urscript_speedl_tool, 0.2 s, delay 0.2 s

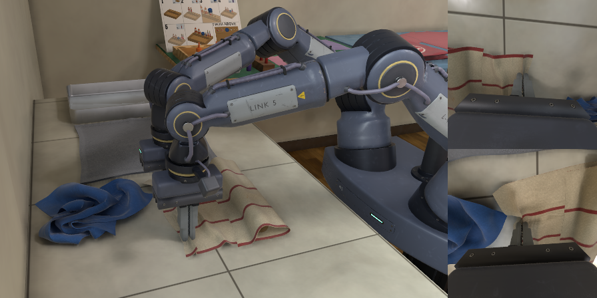R -92 467 729, 0 100 0, 94 0 35, 2. L -49 467 606, 0 100 -1, -93 -1 -36, 2. Base. Camera 480, 2 44 90, 100 -3 0

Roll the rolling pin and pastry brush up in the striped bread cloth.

speedl(in_tool([-0.001, 0.020, -0.103, 0.00, 0.00, 0.00]), a=5) # right
rq_move(255) # right
speedl(in_tool([-0.001, -0.026, -0.101, 0.00, 0.00, 0.00]), a=5) # left
rq_move(255) # left
set_base([0.000, 0.000, 0.00])
